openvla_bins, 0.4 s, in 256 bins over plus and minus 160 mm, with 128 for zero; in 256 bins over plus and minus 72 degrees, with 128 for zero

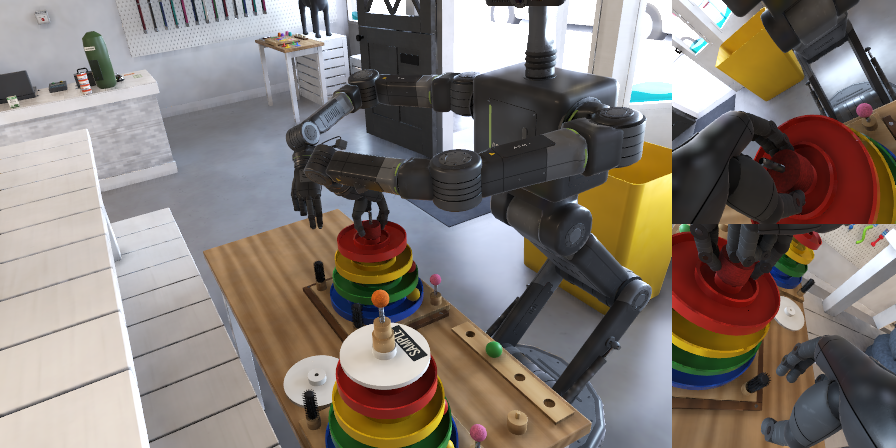R -51 -15 1381, 10 87 48, 3 48 -88, 49, tips 15 15 124, 23 79 125, 6 79 125, -10 41 66, -21 39 60. L 85 8 1267, 11 87 48, -80 36 -49, 39, tips 15 -19 124, 25 -73 125, 7 -72 125, -10 -43 56, -22 -42 51. Base. Camera 845, -10 -87 -48

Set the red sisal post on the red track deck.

128 128 128 128 128 128 131 128 128 128 128 128 128 128 128 128 128 128 128 128 128 128 128 128 127 121 68 95 130 128 133 128 128 123 128 128 122 128 128 129 129 128 129 129 128 128 128
